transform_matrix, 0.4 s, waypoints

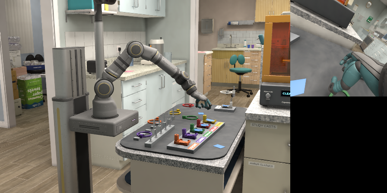R 538 276 56, 11 27 -96, 94 -35 0, 26, tips 13 12 90, 13 66 91, 5 37 62. Base. Camera 973 -1457 481, -41 89 -19, 91 42 -1
matrix: 0.336 0.936 0.107 0.538 0.895 -0.353 0.274 0.276 0.294 0.004 -0.956 0.056; gripper: 0.026; thumb: 0.013 0.012 0.090; index: 0.013 0.066 0.091; middle: 0.005 0.037 0.062
base: 0.000 0.000 0.000

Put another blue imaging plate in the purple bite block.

matrix: -0.138 0.990 -0.043 0.509 0.951 0.144 0.275 0.335 0.278 -0.003 -0.961 0.039
